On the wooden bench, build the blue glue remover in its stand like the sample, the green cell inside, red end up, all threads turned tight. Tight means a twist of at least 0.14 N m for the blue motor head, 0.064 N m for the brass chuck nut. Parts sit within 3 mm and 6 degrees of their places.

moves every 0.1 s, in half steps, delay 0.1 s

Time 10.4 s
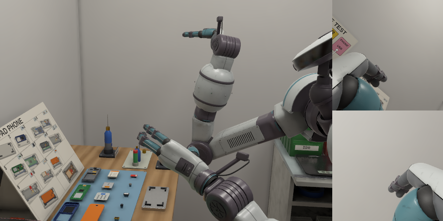C515 R530527672423498564564498577119t521486652i530630654m506630655e537643628 L500588502480500598589543518119t521513652i530370654m506370654e608678414

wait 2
L500496500
R500502500e508502497 L500492500e500486493
Re512504497 L500488500e502480489
Re514504496 L502484499e503478491
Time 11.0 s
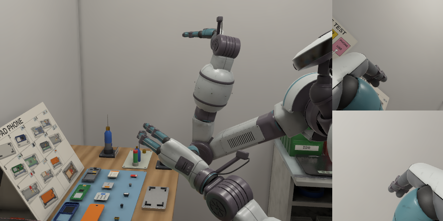C515 R530527672423498564564498577119t521486652i530630654m506630655e537643628 L499587502480501598589543518119t521513652i530370654m506370654e607677413

Re516504494 L500482500e501478494
Re520504494 L500478500e501474494
Re523504495 L500476500e503470493
Re526504492 L501472502e503468493
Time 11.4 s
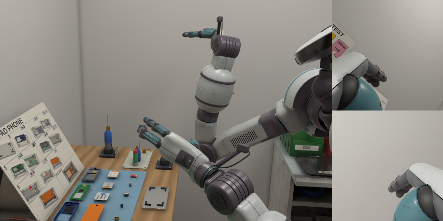C515 R530527672423498564564498576119t521486652i530630654m506630655e540644627 L500582502480500598589543518119t521513652i530370654m506370654e608672412

Re528504491 L501470502e501466494
Re529504490 L500468500e501464494
Re534504490 L500464500e501462494
Re536504488 L500462500e502458496
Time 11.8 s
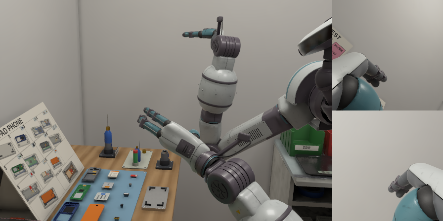C515 R530527672423498564564498576119t521486652i530630654m506630655e546645625 L500575502480500598589543518119t521513652i530370654m506370654e608664410

Re540504488 L500460500e502458496
Re542502487 L500458500e502456496
Re543502486 L500456500e501454494
Re545500485 L499456498e499454496
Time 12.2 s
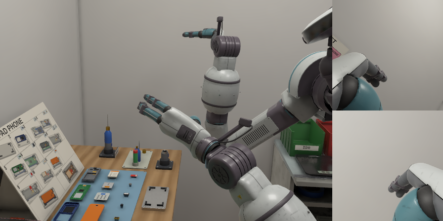C515 R530528672424498564564498576119t521486652i530630654m506630655e555645623 L500566502480500598589543518119t521513652i530370654m506370654e608655410

Re545500485 L499456498e499454496
Re545498485 L500454500e499454496
Re547496483 L501452502e498454497
Re548496482 L501452502e501452497
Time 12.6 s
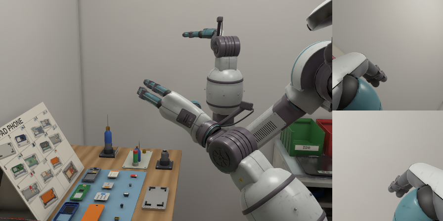C515 R530528672424498564564498576119t521486652i530630654m506630655e564645619 L500556502480500598589543518119t521513652i530370654m506370654e608645409

Re551494483 L500454500e502452496
Re553492482 L502454499499500503500e502452496
Re554490481 L500456500e502452496
Re554488481 L500456500500500500500e505450497
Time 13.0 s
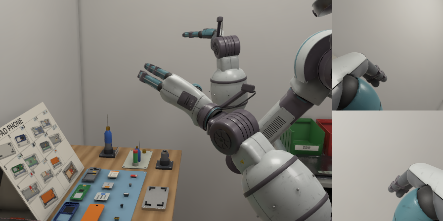C515 R530528672424498564564498576119t521486652i530630654m506630655e575644615 L500545502480500598588544517119t521513652i530370654m506370654e608634408

Re557484481 L500458500e507450496
Re559482480 L500460500e509448496
R500500500e559480480 L500462500e512448497
R500498500502500499500e560478482 L500466500e514448496
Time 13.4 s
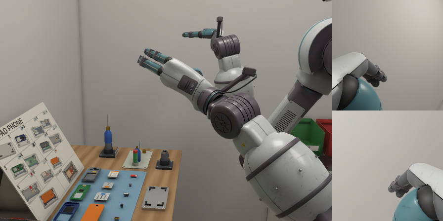C515 R530528672424498565565499576119t521486652i530630654m506630655e588640611 L500536502480500598588544517119t521513652i530370654m506370654e609623407

Re557476481 L500468500e514450496
Re547478483 L500472500e512456497
Re537480487 L500474500e508462497
Re531482489 L500480500e508468497
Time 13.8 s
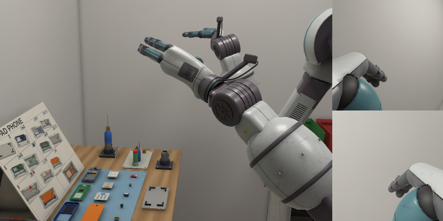C515 R530528672424498565565498576119t521486652i530630654m506630655e600635607 L500530502480500598588544517119t521513652i530370654m506370654e611612406

R500496500e522484490 L500480500e505472497
Re519486492 L499484498e505476497
L497490499e503482498
L498492501e502486499
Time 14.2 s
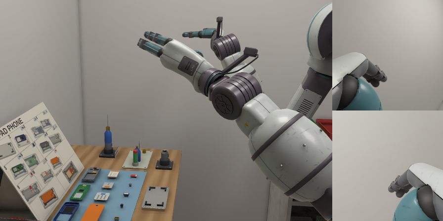C515 R530528672424498565565498576119t521486652i530630654m506630655e606632605 L500526502480500598588544518119t521513652i530370654m506370654e613606406

R500498500 L500496500501500497500e502492499
L500498500
L500500500
hold
